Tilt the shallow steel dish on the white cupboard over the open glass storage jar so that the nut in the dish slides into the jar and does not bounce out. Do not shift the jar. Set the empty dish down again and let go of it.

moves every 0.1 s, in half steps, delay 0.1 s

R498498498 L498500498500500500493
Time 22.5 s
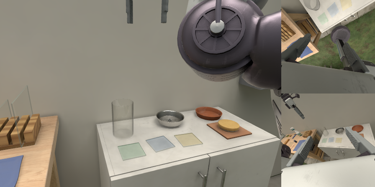C519 R617493369435527571576517563104e710506299 L507496405500600500590500457104e542424347

L504510502502502500500
L510526512504504500486
L520548524508506498500
R500500498 L529566535512510498492
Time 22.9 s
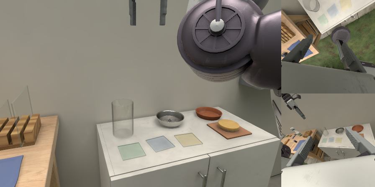C519 R617493369435527571576517563104e710506299 L508500406500600502590501456090e544424348

L535582543516512496500
L541590549518512498490
L541590551518512498500
L543590551516514496491
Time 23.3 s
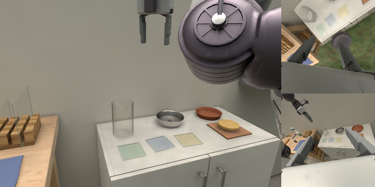C519 R617493369435527571576518563104e710506299 L515516415502599511586504449075e552429356

L543590553518514496500
L543592553518514496490
L545592553518514498500
L547592553518514496490
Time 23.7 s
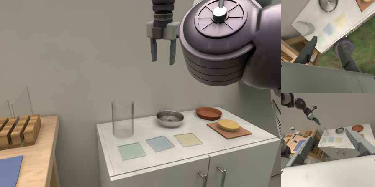C519 R617493369435527571576517563104e710506299 L524534426506597522581508442061e558437366

L547592555518514496500e515554554
L545590553518514496490e511556554
L543592553520514496500
L543590551520514496490
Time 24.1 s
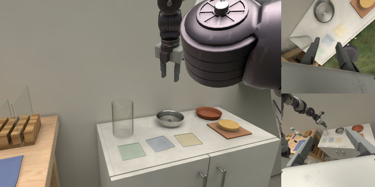C519 R617493369435527571576517563104e710506299 L534552436510594531575513436047e561448377

L543594551520514496500
L543594551520514496490
L541594549520514496500e515594550
L541596547520516496490e527610544
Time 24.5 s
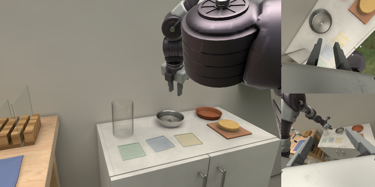C519 R617493369435527571576517563104e710506299 L543573448517589543569521430032e564466389

L539594543520516496500e527616538
L535594539520516496500e519614532
L529582531518514496500e518606522
L522570522516512496500e512592516
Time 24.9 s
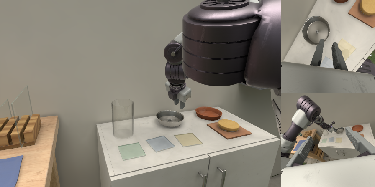C519 R617493369435527571576517563104e710506299 L550592455523583551561528426025e569488395

L516550516514508496500
L512538512510506496500
L506522506506504498500
L502508502
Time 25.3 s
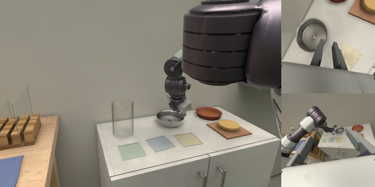C519 R617493369435527571576517563104e710506299 L553600458527579555559532426025e569496397

hold
hold
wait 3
L498496498
hold
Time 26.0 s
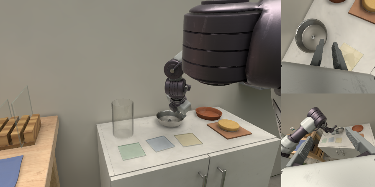C519 R617493369435527571576517563104e710506299 L553601458528578556558532425025e569498397

hold
hold
L500514508
L502532520
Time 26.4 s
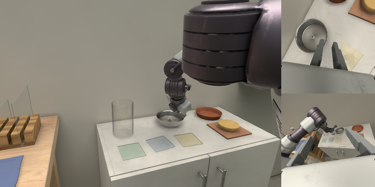C519 R617493369435527571576517563104e710506299 L553600458528578556558532425025e569497397

L503552530
L503562534502500500500
L503560532
L504552526
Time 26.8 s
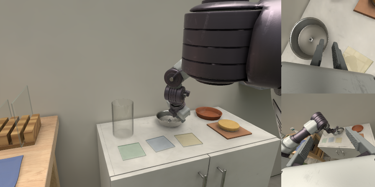C519 R617493369435527571576517563104e710506299 L554611464528578556558533425025e567505399

L504538520
L500528512
L498514506
hold
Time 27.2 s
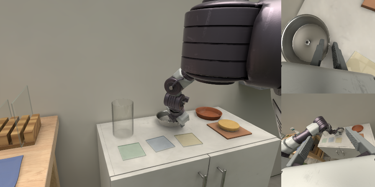C519 R617493369435527571576517563104e710506299 L555619468528578556558533426025e564514400

hold
L500498498500500500475
hold
hold
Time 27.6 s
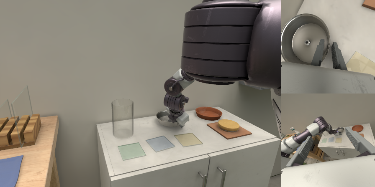C519 R617493369435527571576517563104e710506299 L555619468527578556558533426021e564514400

hold
hold
hold
hold
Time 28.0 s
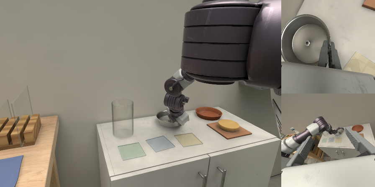C519 R617493369435527571576517563104e710506299 L555619469527578556558533426006e564514400

hold
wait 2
L498478496
L498456496
L496424498
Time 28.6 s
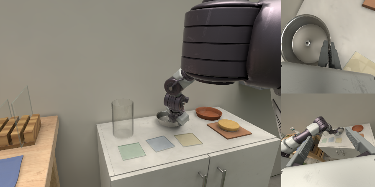C519 R617493369435527571576517563104e710506299 L555617468528578555558532425006e564511400

L496406494
L490388488
L484382482
L474380476
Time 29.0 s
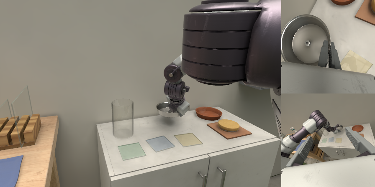C519 R617493369435527571576517563104e710506299 L554599467528578556558532426006e567496398

L463384469500502502500
L449394459498504504500
L437406451496504506500
L423422443494504510500
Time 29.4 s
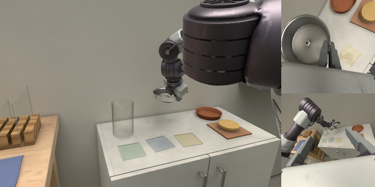C519 R617493369435527571576517563104e710506299 L548581461527579555557532425006e565483396

L413436438492504514500
L401450434488504518500
L393462434486502522500
L389474434484502524500
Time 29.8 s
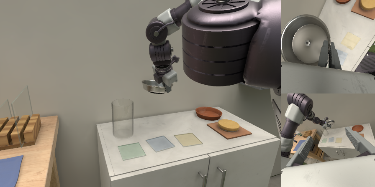C519 R617493369435527571576517563104e710506299 L532568450522584549553532422006e558471394

L387482434482502526500
L383490436482502526500
L381496436482502528500
L379504438481502530500
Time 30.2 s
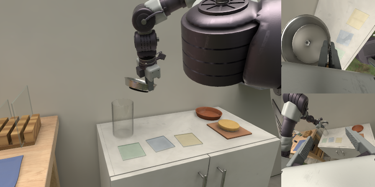C519 R617493369435527571576517563104e710506299 L510564438509592539547530417006e552468395

L381508442481502530500
L393510450484500528500
L405510458484500524500
L423510467488500520500
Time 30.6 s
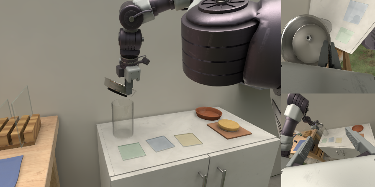C519 R617493369435527571576517563104e710506299 L485567427490596526540527413006e545473399

L442508475490500516500
L468504485496500512500
hold
hold
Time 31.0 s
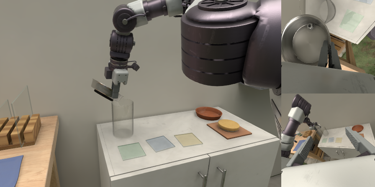C519 R616493369435527571576517563104e710506299 L475569423482596519538525411006e543477400

hold
hold
hold
hold
L500496496
